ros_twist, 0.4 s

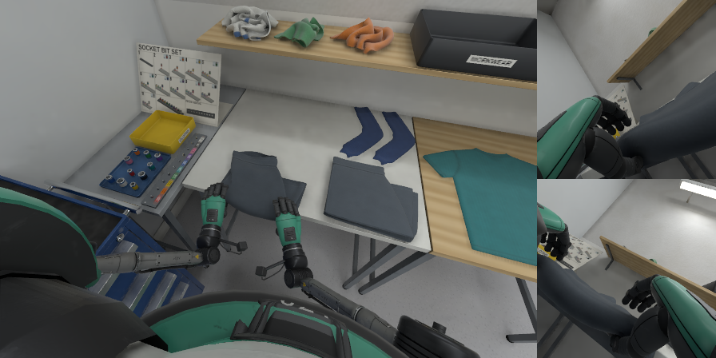R 436 86 812, 78 37 -50, 46 21 86, 49, tips 15 14 124, 21 77 125, 4 79 125, -13 80 122, -27 79 109. L 444 280 815, 82 18 -54, -52 -12 -84, 47, tips 15 -14 124, 21 -76 125, 4 -77 125, -12 -76 122, -27 -78 109. Base. Head 15 52. Camera 76 20 1463, 59 16 -79, 26 -97 0

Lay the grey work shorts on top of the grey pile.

right_twist: {linear: {x: -0.007, y: -0.001, z: -0.001}, angular: {x: 0.00, y: 0.00, z: 0.00}}
right_gripper: {position: 0.035}
right_thumb: {thumb_x: 0.001, thumb_y: 0.012, thumb_z: 0.000}
right_index: {index_x: 0.000, index_y: -0.013, index_z: 0.000}
right_middle: {middle_x: 0.000, middle_y: -0.015, middle_z: 0.000}
right_ring: {ring_x: 0.000, ring_y: -0.015, ring_z: 0.000}
right_little: {little_x: 0.000, little_y: -0.014, little_z: 0.000}
left_twist: {linear: {x: -0.008, y: -0.002, z: -0.002}, angular: {x: 0.00, y: 0.00, z: 0.00}}
left_gripper: {position: 0.032}
left_thumb: {thumb_x: 0.000, thumb_y: -0.015, thumb_z: 0.000}
left_index: {index_x: 0.000, index_y: 0.014, index_z: 0.000}
left_middle: {middle_x: 0.000, middle_y: 0.016, middle_z: 0.000}
left_ring: {ring_x: 0.000, ring_y: 0.014, ring_z: 0.000}
left_little: {little_x: 0.000, little_y: 0.013, little_z: 0.000}
cmd_vel: {linear: {x: 0.000, y: 0.000}, angular: {z: 0.000}}
head: {pan: 0.00, tilt: 0.00}
